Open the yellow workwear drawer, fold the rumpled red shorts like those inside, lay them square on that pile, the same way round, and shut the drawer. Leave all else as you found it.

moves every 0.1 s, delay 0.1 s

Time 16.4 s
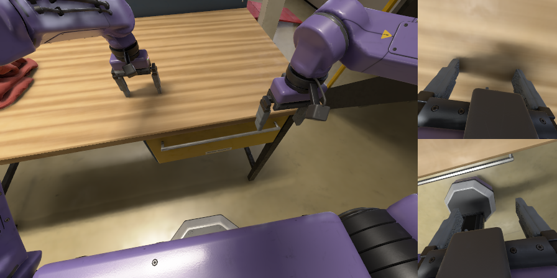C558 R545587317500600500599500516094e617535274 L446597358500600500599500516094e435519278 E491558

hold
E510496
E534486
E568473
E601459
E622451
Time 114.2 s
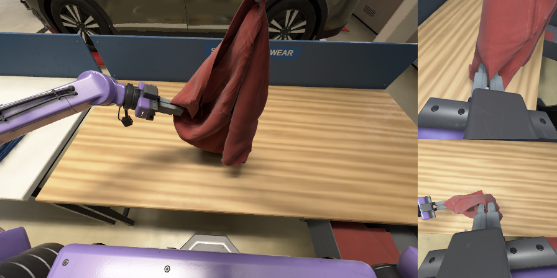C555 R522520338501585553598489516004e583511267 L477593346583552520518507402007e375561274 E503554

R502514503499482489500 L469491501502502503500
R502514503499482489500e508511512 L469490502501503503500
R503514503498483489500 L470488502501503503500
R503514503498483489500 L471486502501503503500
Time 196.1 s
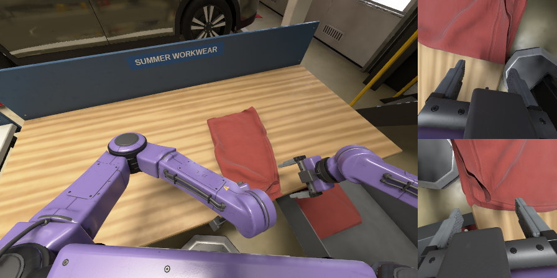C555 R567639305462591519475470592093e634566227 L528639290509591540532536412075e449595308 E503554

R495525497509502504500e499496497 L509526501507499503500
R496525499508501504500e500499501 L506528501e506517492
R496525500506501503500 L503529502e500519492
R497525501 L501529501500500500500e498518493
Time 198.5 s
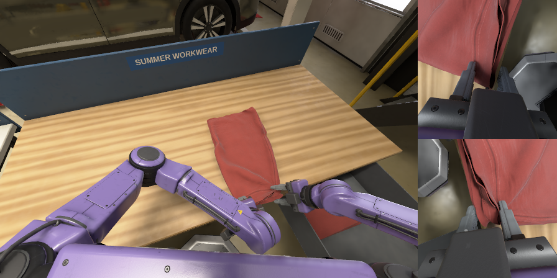C555 R563660300458585532480457588034e634570229 L532661290504587550532546417035e457604302 E503554

R499496503500500500493 L499496503500500500492
R498497503 L499497503
R497496506501500500490 L498496507501500500490
R496496507501500500490 L497497508501500500490
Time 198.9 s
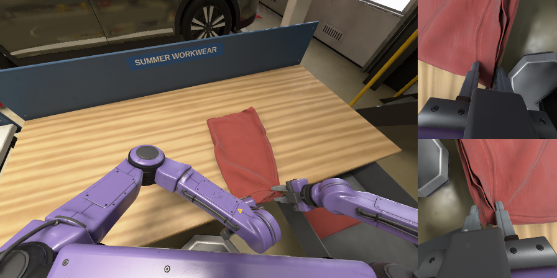C555 R563660300458586530480459589023e633570230 L532660290504587548532545416024e456603304 E503554

R495495511502500500490 L496496512501500500490
R495495512502499500490 L496496513502500500490
R494494514503499500490 L495495516503500501491e496499502
R494494514503499500490 L495495516503500501491
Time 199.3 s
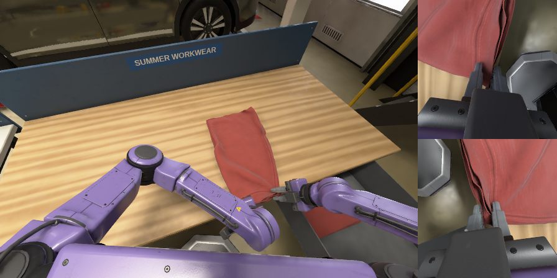C554 R562660301458586529479460589019e633571232 L532660291505588547532543416020e454604305 E503554

R494493515504500501491 L495495516503500501490
R494493516504500501491 L494495517504500501491
R493493516504500501492 L494495517505500501492
L494495518505500501492
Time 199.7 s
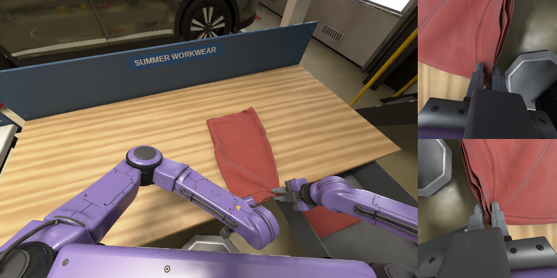C554 R562660301459587528479461590017e632571232 L531660291505589545532542415016e453604305 E503554

R493493516 L494495518505500501492
L494495518505500501492
R494493516
hold
hold
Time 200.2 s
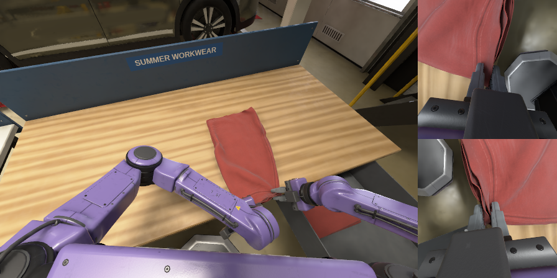C554 R562660301459587528479461590017e632571233 L532660291505589545533542415015e453604305 E503554

hold
R497496509 L497496511
R499498503 L498497508
R500498502
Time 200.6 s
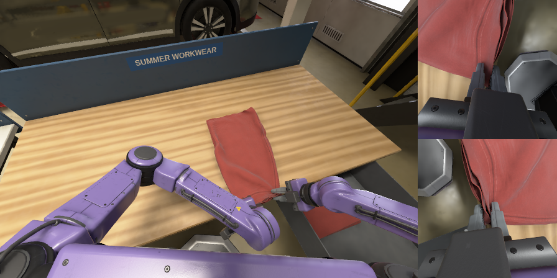C554 R563660300458586529479460589016e633571232 L532659292504587548533544417008e454604304 E503554

R499498503503500500492
R500498504503500500493 L500501500
R500498504502500500493
R500501503501500500500 L500501500500501500500
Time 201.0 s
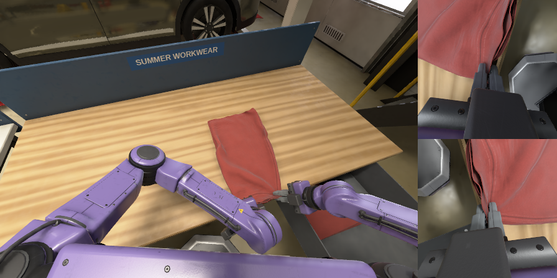C555 R564659299459585531480458588008e634568229 L533659290504587550532546417008e457603303 E503554

hold
hold
hold
hold
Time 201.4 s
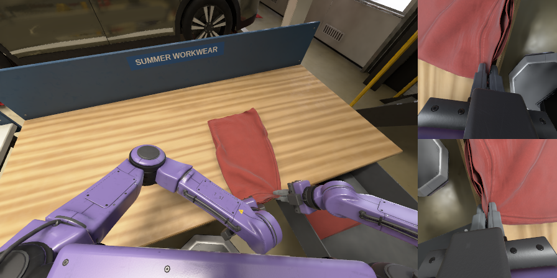C555 R564659299458585532480457588008e634568228 L533659290504587550531546417008e457603303 E503554

R500491502 L499490503499500499500e496498502
R499481504498499499500 L498480505498500499500e494493505
R497471507498499498500 L497470508497500499500e492488507
R496467509 L497467508e493485508
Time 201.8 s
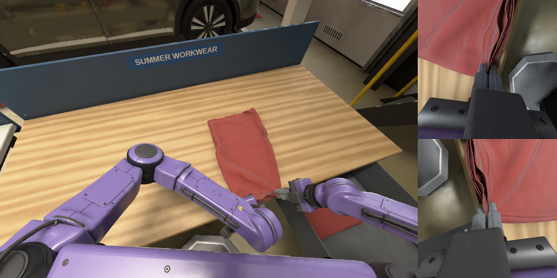C555 R564655300459586531479458588007e634567227 L532655291505587549532545416007e456602303 E503554

R495464512499500498500 L496464511498500499500e491483509
R495463515498500499500 L495463514498500499500e490483509
R493463519498500499500 L493463520498500499500e485482510
R492463524498500499500 L492463524498500499500e484482509
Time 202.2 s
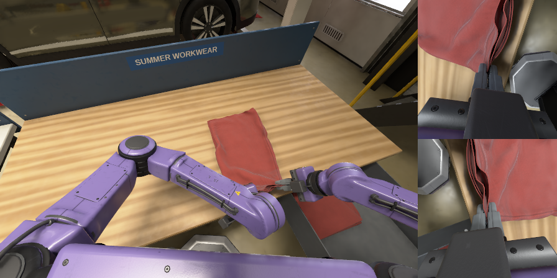C555 R562643304460587529478460589007e634566227 L531643295506589546532542415007e453597307 E503554

R489464528 L490465528498500499500e480484508
R488465532499500498500 L488466532498500499500e477486507
R487468535498500498500 L487468535498500499500e477489505
R486470538 L486470538498500500500e477491504
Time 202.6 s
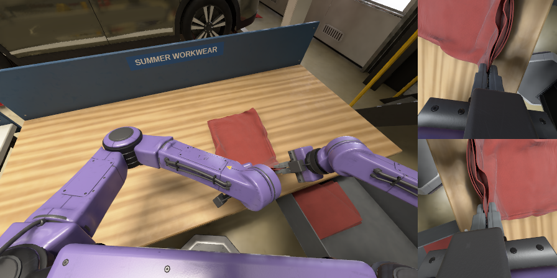C555 R559630314462588527477463590007e634571234 L527630305508590544532539414007e446591309 E503554

R485473540498499499500 L486473540498500500500e479495502
R485476542499499499500 L485476542498500499500
R484479542499500498500 L484479542498500499500
R484482543499500498500 L484482543498500499500e482501499
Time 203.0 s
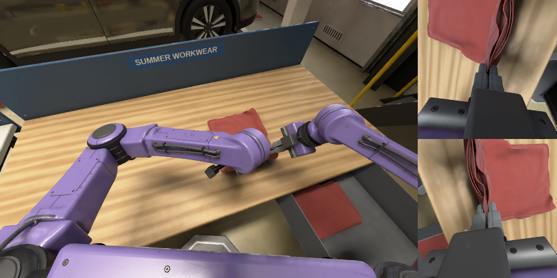C555 R554621328463590525476465591007e631581251 L523621319508591541532536413007e438589310 E503554

R484486542499500498500e477513547 L484486542498500499500e485503498
R485489542499500498500e475511544 L485489542498500499500e488505498
R486492540499500499500 L485492541498500499500e489504498
R486494539499500499500 L486494539498500499500e492504498
